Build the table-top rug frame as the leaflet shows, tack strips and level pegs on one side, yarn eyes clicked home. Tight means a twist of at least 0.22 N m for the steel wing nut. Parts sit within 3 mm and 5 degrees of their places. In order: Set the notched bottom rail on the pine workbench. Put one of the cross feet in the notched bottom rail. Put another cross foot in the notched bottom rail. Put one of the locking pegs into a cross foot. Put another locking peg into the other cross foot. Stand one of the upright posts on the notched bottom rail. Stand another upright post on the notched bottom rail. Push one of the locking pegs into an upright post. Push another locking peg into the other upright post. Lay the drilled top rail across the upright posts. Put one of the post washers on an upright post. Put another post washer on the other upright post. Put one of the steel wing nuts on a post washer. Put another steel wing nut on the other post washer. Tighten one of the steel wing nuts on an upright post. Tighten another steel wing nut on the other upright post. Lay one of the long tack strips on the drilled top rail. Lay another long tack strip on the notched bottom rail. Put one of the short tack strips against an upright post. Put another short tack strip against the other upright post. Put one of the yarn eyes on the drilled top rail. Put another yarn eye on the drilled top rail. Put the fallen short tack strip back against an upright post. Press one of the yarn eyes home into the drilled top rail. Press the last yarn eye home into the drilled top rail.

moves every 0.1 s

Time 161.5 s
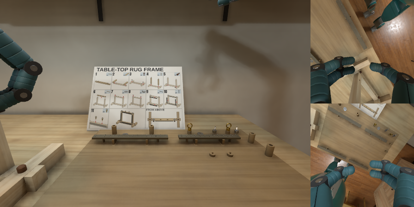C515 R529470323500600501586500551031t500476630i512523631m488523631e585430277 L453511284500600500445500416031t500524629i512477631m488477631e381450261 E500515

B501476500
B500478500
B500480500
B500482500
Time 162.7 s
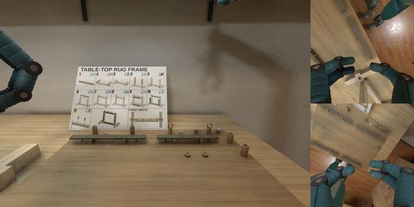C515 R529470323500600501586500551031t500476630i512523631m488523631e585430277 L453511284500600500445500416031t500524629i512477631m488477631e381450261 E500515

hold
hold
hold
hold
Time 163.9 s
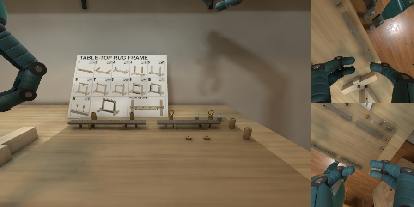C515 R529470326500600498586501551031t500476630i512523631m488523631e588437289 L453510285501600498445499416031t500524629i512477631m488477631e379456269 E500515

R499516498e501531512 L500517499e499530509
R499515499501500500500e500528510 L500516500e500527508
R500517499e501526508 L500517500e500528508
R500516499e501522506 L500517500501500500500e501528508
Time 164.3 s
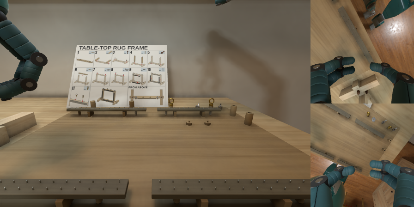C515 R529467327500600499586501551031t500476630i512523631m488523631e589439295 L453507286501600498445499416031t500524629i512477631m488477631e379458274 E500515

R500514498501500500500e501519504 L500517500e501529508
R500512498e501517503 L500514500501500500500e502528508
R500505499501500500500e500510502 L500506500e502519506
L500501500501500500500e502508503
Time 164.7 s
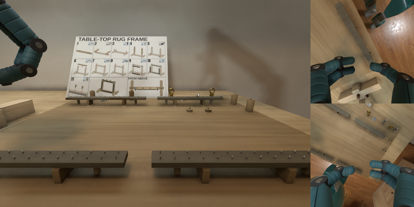C516 R529462327500600501586500551031t500476630i512523631m488523631e589438297 L453503288501600500445500416031t500524629i512477631m488477631e380461278 E500515

hold
hold
R500500500
hold
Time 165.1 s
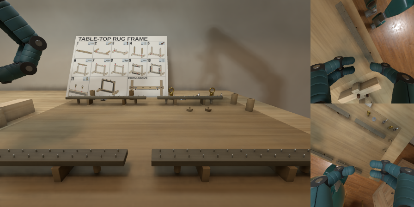C515 R529462327500600501586500551031t500476630i512523631m488523631e589438298 L453503288501600500445501416031t500524629i512477631m488477631e380461279 E500515

R499501507500505500500e498495499 L500499507500503500500
R499500521500514500500e494486497 L501496521500508500500
R498506536500522500500e487482498 L501496536499512500500e508500509
R497519546500528500500e481484500 L501500548499514500500e510499511
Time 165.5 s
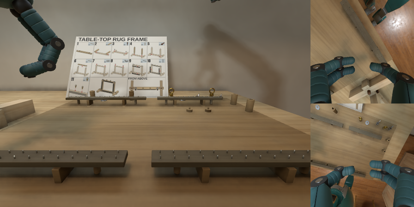C515 R528464338500600500596500528031t500476630i512523631m488523631e586433297 L453502299501600499435500424031t500524629i512477631m488477631e381462281 E500515

R497532549500530500500e478494505 L501505555500514500500e512502515
R497541545501528501500e479510511 L501508556501513500500e515500514
R497548539501525501500e482521513 L501511555501512500500e517501514
R498553535500522500500e482527514 L501513556501511500500
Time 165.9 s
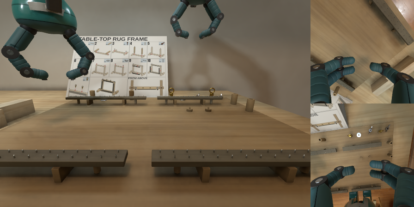C515 R527479355499600499600501492031t500476630i512523631m488523631e577436301 L453505320501600499423500436031t500524629i512477631m488477631e388462287 E500515

R498555531500520500500e482528513 L501515556501510500500
R498557528501518500500 L501517555501509500500
R498557526501516500500 L501517554501508500500
R497557524501515500500 L501518554501508500500
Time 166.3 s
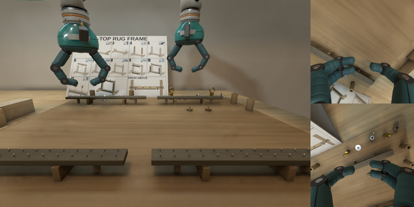C515 R526506369499600499593500462031t500476630i512523631m488523631e568449306 L454512347500600499414500449031t500524629i512477631m488477631e398466295 E500515

R497552520500513500500 L501519554501508500500
R498544516500510500500 L502520554501507500500e539502519
R499529510501507500500 L501518549501506500500
R500512504 L501514540502505500500
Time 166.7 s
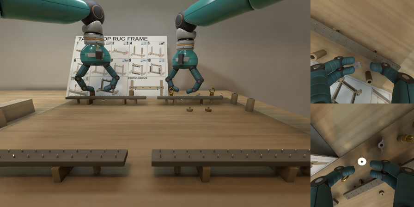C516 R525523375499600499586500450031t500476630i512523631m488523631e558461308 L454521368500600498409500458031t500524629i512477631m488477631e415468303 E500515

L501510526502504500500
L501505512
hold
hold
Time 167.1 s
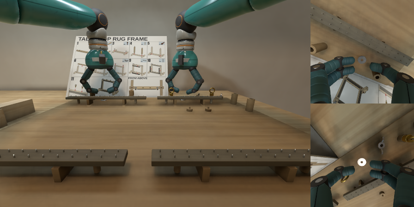C515 R525523375499600499587501450031t500476630i512523631m488523631e559461308 L454523373500600500408500460031t500524629i512477631m488477631e422469306 E500515

hold
R499507502 L500507501
R499513502 L500513501
R499515501 L500515500
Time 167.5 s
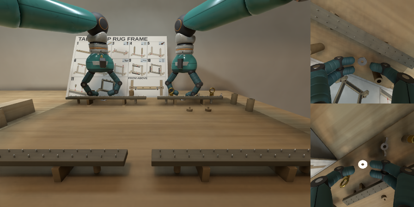C515 R525526375499600499587501450031t500476630i512523631m488523631e557463308 L454525374500600500408500460031t500524629i512477631m488477631e422470306 E500515

R500512501 L500512500500499500500
R500510500 L500509500
R500507500 L499506500
L500504500
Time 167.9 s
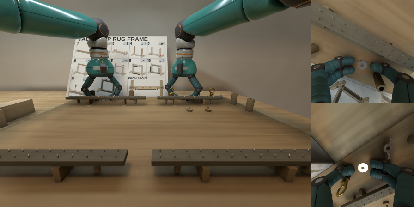C515 R525529376499600499587501450030t500476629i512523630m488523630e557465308 L454529374500600500409500459031t500524629i512477631m488477631e422472306 E500515

L500502500
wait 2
Rt500504500i500495500m500495500 Lt500496500i500505500m500505500
hold
Lt500496500i500505500m500505500
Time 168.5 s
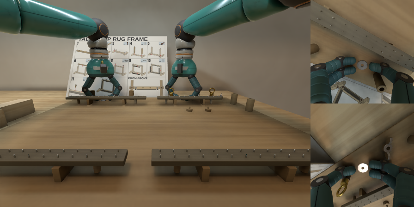C515 R525529376499600499587501450027t500478629i512521630m488521630e557465308 L454529374501600500409501459026t500522630i512479631m488479631e422473306 E500515

Rt500503501i500496501m500496501 Lt500497500i500505500m500505500
Ri500496501m500496501 Lt500497500i500505500m500505500
Rt500503501i500496501m500496501 Lt500497500i500505500m500505500
Rt500503500i500495500m500495500 Lt500497500i500505500m500505500
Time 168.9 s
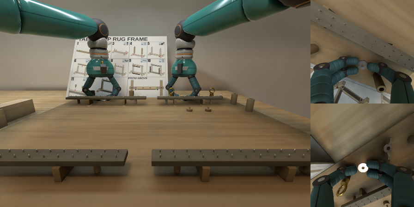C515 R525529376499600500587501450019t500481629i512516631m488516631e557465308 L454529374500600500409500459017t500519629i512485630m488485630e422473306 E500515

Rt500504500i500495500m500495500 Lt500501500i500505500m500499500
Rt500504500i500495500m500495500 Lt500499499i500501499m500501499
Rt500500499i500499499m500499499 Lt500497498i500502499m500502499
R500504500t500502498i500498498m500498498 Li500501499
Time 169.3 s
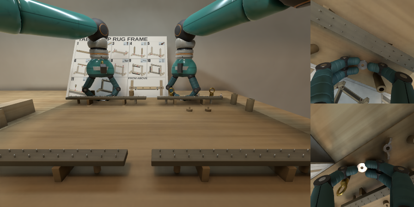C515 R525529376499600500587501450014t500482630i512513631m488513631e557465308 L454529374500600500409500459015t500519629i512487630m488486630e422473306 E500515

Lt500496499i500502499m500504499
Rt500504499i500497499m500497499
R500502500 L500500501
R500500500 L500499501
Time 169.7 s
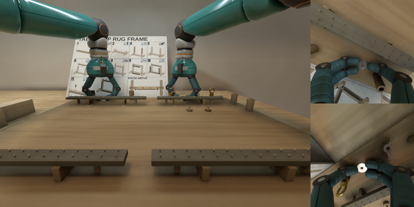C515 R525529376499600500587501450014t500482629i512514630m488514630e557465308 L454529374500600500409500459015t500518630i512487630m488486631e422472306 E500515

R500499500 L500497501
R500496500 L500495500
R500493500 L500493500
R500491500 L500492500
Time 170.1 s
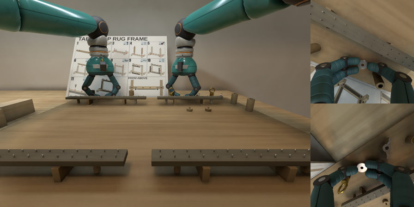C515 R525528376499600499587501450014t500483630i512513631m488513631e557464308 L454527374500600500409500459015t500518630i512487630m488486631e422472306 E500515

R500491500 L500492500
R500489500 L500490500
R500484500 L500487500
R501477494500498500500 L501482497
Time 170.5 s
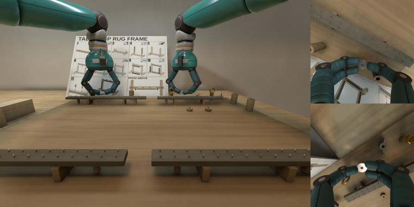C515 R525524376499600499587501450014t500483630i512513631m488513631e557462308 L454524374500600500409500459015t500518630i512487630m488486631e422469306 E500515

R504471483500496500500 L502475491
R507467473500493500500e543473494 L504469484
R509464464500491500500e546470490 L506464474
R510462457499489500500 L508462464
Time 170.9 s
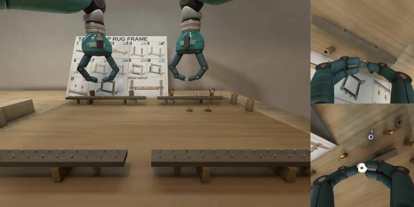C515 R527508365499600500591501459014t500483630i512513631m488513631e574451306 L456510367500600500409500459015t500518630i512487630m488486631e416464304 E500515

R511461453499488500500 L509460459e476479490
R511460452499487501500 L510458458e480469489
R511459451499487500500 L510457457e482462487
R510459452499487500500 L510457458
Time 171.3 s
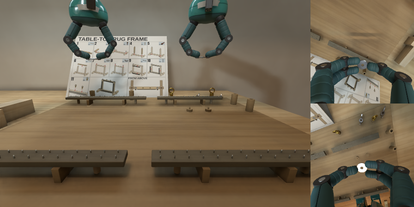C515 R532491344499600501597501477014t500483630i512513631m488513631e591440297 L460492349500600501409500460015t500518630i512487630m488486631e406452299 E500515

R510460452498487500500 L509459458e490462485
R510459454499488500500 L509458460e492459483
R509465460499490500500e517481481 L508463465e496469486
R506474469498492500500e511481482 L507474473e498477490
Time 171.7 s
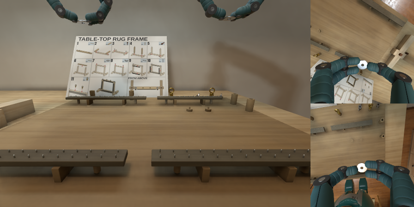C515 R537476326500600501600500492014t500483630i512513631m488513631e601432288 L463476333500600501409500460015t500518630i512487630m488486631e403437292 E500515

R503486484498495500500e505486489 L503486486e499484492
R501496495499498500500 L501495496
Lt500496497i500501500m500505497
hold
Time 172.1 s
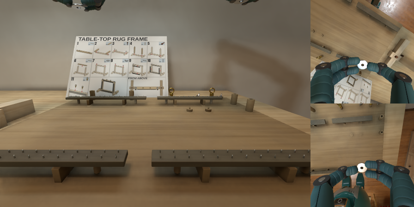C515 R538471320500600499600500498014t500483630i512513631m488513631e603429285 L464471328500600500409500459015t500518630i512487630m488486631e402433290 E500515

hold
hold
R499498500 L500498500t500497499m500504498
R499491500e499501504 L500491500e501504504
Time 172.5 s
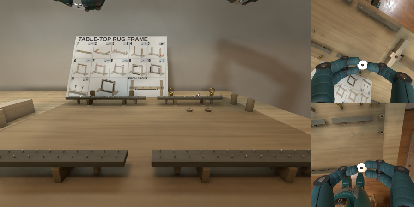C515 R538470320500600499600500498014t500483630i512513631m488513631e602429285 L464470328500600500409500459015t500518630i512487631m488486631e403433290 E500515

R500482500501500500500e499497504 L500482499501500500500e502502506
R500475499e498490502 L500475499e504496505
R500473498501500500500e497487501 L500472499501499500500e506491503
R500475499e497485499 L500475499e505487500
